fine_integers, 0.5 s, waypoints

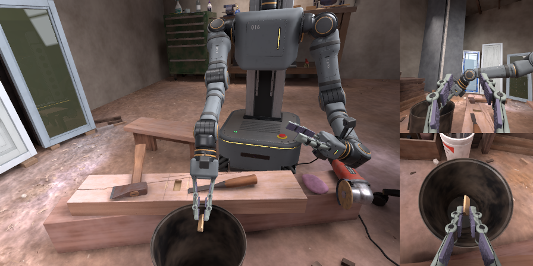R 762 -80 293, 63 12 -77, 27 -96 7, 13. L 538 142 457, 38 -81 44, -92 -38 9, 58. Camera 1165 88 741, -84 -33 -43, -34 94 -5
76215,-7999,29348,-28961,-4409,-10634,1262,53758,14206,45749,11130,-6343,16839,5789

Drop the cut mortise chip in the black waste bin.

76142,-7944,29367,-28972,-4561,-10489,4976,53767,14219,45757,11129,-6347,16837,5788
